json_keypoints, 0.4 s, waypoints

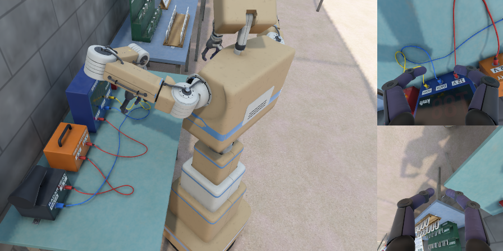R 376 -321 203, 23 -8 -97, 32 95 0, 23, tips 0 -20 146, 0 19 147. L 377 235 153, 19 4 -98, -19 98 0, 52, tips 0 35 133, 0 -34 134. Base. Camera -430 806 1037, 44 -55 -71, -73 -68 8
{"right": {"points": [347.6, -311.7, 318.8, 368.8, -340.9, 202.4, 382.4, -300.6, 202.6], "thumb": [0.0, -19.8, 146.3], "index": [0.0, 19.3, 146.7]}, "left": {"points": [354.2, 230.0, 270.4, 370.1, 270.1, 152.7, 384.1, 199.1, 152.6], "thumb": [0.0, 34.7, 133.3], "index": [0.0, -34.3, 133.7]}, "base": [0.0, 0.0, 0.000]}

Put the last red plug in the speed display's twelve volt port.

{"done": true}
